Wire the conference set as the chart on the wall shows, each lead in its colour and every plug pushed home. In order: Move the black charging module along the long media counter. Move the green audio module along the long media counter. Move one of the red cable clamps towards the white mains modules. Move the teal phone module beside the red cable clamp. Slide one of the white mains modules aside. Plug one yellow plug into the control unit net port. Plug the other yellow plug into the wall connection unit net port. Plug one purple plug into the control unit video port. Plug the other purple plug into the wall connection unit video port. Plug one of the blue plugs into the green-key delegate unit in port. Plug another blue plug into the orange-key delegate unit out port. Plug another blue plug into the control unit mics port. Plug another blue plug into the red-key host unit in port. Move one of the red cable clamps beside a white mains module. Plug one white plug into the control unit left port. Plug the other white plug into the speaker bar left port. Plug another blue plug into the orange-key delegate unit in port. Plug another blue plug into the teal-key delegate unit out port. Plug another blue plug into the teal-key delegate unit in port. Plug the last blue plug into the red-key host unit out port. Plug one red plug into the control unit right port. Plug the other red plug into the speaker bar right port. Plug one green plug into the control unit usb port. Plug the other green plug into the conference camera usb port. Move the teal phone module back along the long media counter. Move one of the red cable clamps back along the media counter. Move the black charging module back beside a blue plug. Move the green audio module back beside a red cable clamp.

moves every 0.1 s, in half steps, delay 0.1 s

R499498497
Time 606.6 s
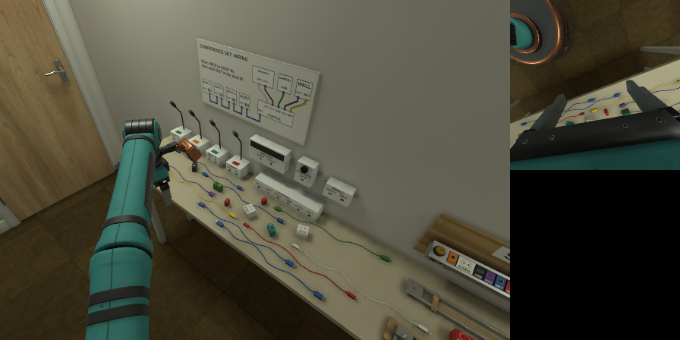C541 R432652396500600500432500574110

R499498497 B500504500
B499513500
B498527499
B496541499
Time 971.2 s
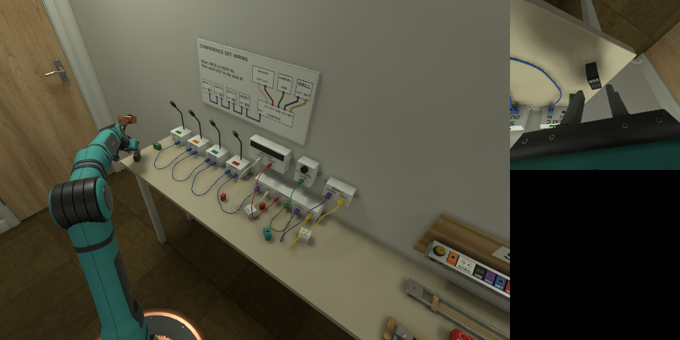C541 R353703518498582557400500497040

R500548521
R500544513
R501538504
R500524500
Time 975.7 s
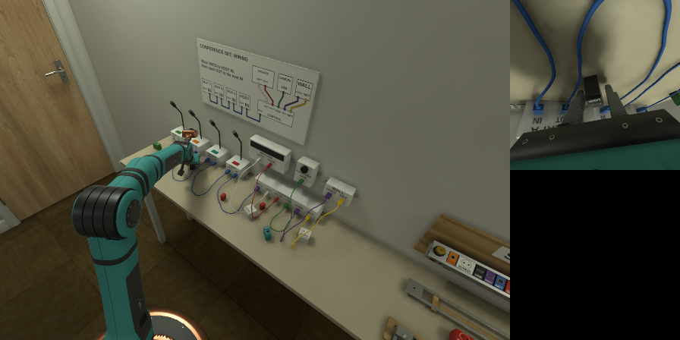C541 R431714509500582557400500501037

R490450493500502500500
R473430498500506500500
R446430516500514500500
R418448539500520500500
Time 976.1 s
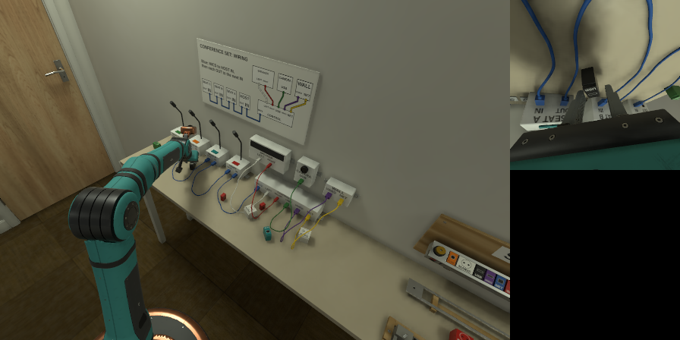C541 R429707509501582557400500502037

R399472560500526500500
R384488572500528500500
R380494579503530499526
R378494578503530499500
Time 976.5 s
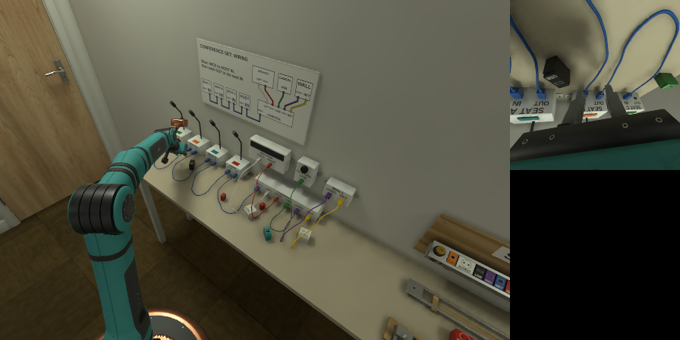C541 R414703517508582556401500515037

R378496578503530499500
R378496578502530501500
R378496578500530500500
R378496578500530500500
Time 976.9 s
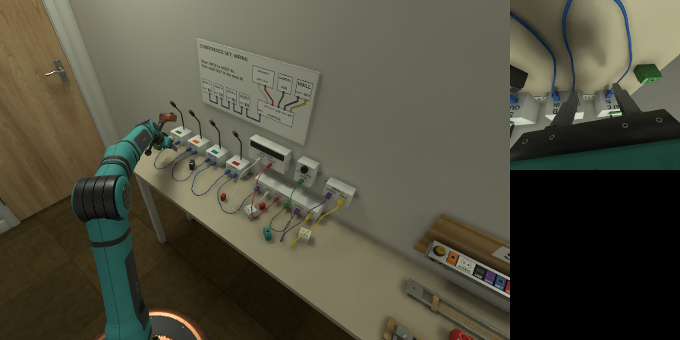C541 R396702530518582555405500531063

R384498574500530500500
R394498567502526501500
R413496554502522501500
R438496537503516499500
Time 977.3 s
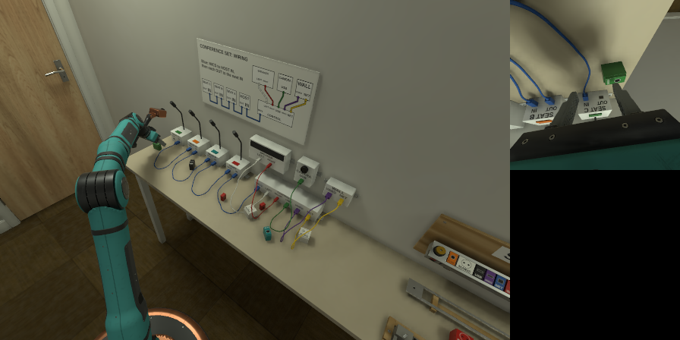C541 R378702541526582551411500545063

R459496523
R477496512
R486496506500502500500
hold
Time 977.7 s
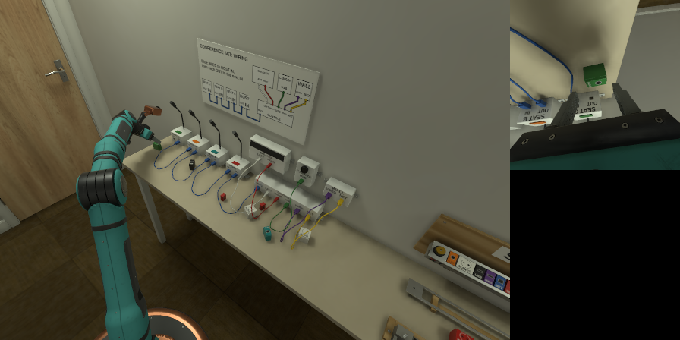C541 R371702545529582550413500550063

R496498501
R498496499
hold
hold
hold
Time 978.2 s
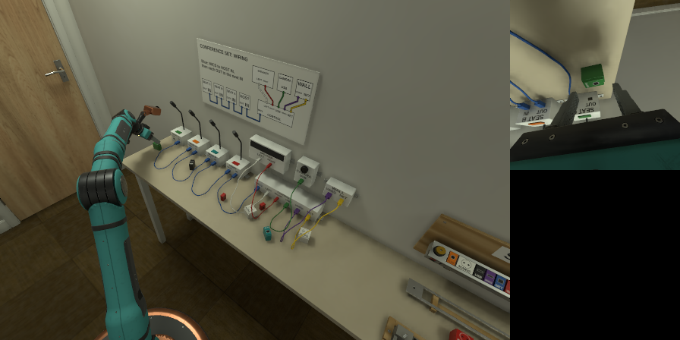C541 R371702546529582549413500550063

R504510506502502501500
R509524511
R512540514
R511548512
R506544506
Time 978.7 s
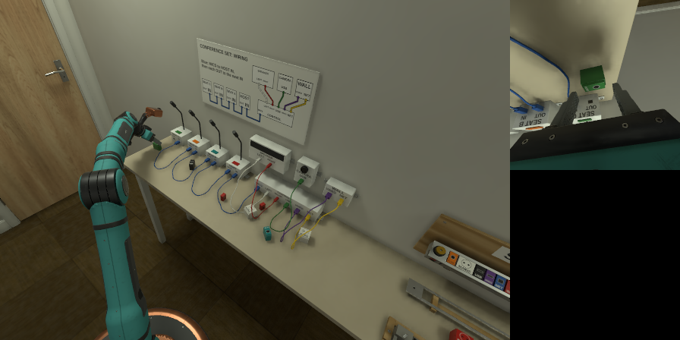C541 R372707548529582550414500551063

R501536503
R500524500
R501514498
R501506498
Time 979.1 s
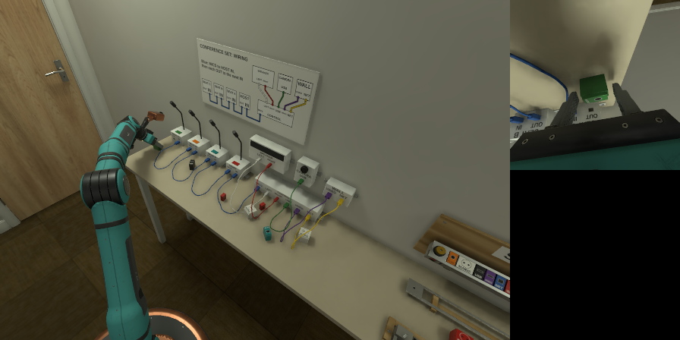C541 R372712549529582550414500551063

hold
hold
R499496497500500500460
R499496497500500500460
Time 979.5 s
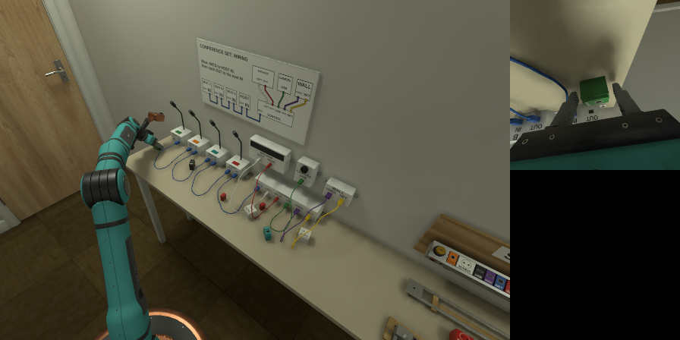C541 R373713549529582550414500551063

R499496497500500500460
R501496498500500500490
R501488496500500500490
R499472496500500500490
R497448491
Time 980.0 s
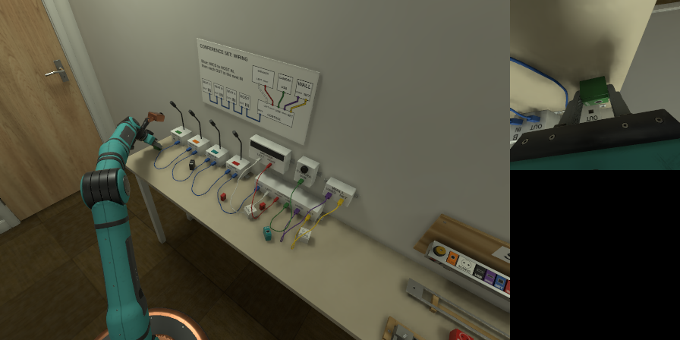C541 R372713549529582550414500551044

R495422482
R510414463
R537424436500502500500
R566446412
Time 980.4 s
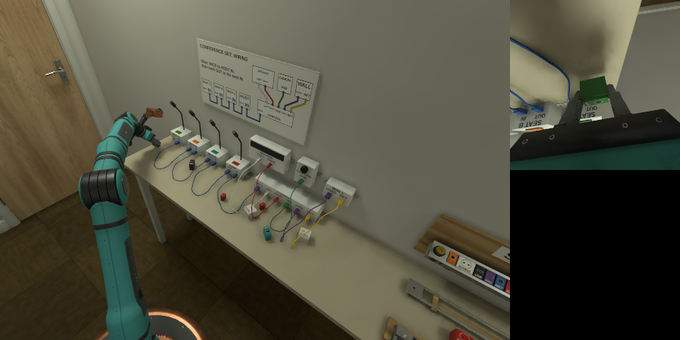C541 R372705547529582549414500551044

R588472396500504500500
R598486391
R603494388
R605496389500504500500
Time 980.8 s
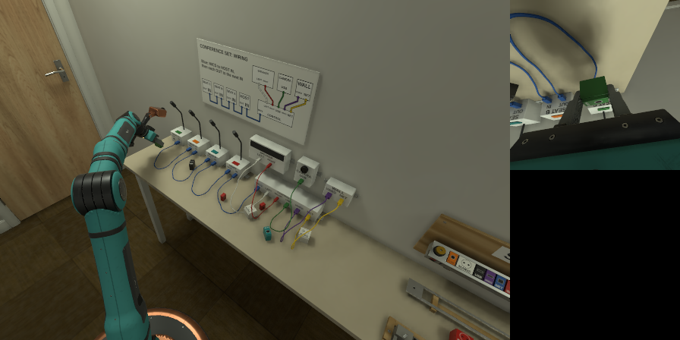C541 R383698533530582549415500552044

R605498389
R606498387
R605498389498502499500
R606498387498504499500
